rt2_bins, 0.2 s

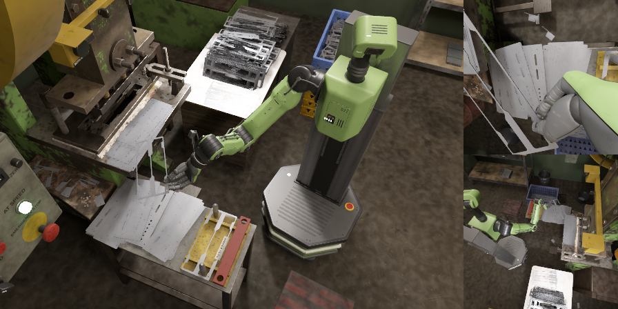R 614 -400 865, 84 -48 -24, -28 -1 -96, 0, tips 16 42 123, 21 53 126, 4 51 124, -12 47 121. Base. Camera 1094 184 1978, -51 -33 -79, -56 83 1

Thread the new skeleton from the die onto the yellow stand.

0 128 128 128 128 128 128 255 128 128 128 128 128 128 128 128 128 128 128 128 121 128 153
